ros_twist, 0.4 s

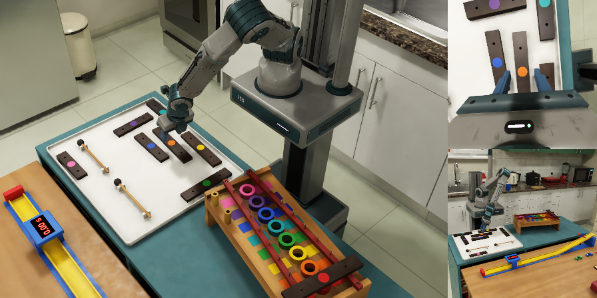R 423 -131 60, -3 -37 -93, -100 8 1, 50. Base. Camera 1129 944 1181, -48 -55 -68, -75 66 0

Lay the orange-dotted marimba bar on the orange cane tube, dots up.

twist: {linear: {x: -0.001, y: -0.003, z: -0.079}, angular: {x: 0.02, y: -0.01, z: 0.00}}
gripper: {position: 0.050}
cmd_vel: {linear: {x: 0.000, y: 0.000}, angular: {z: 0.000}}
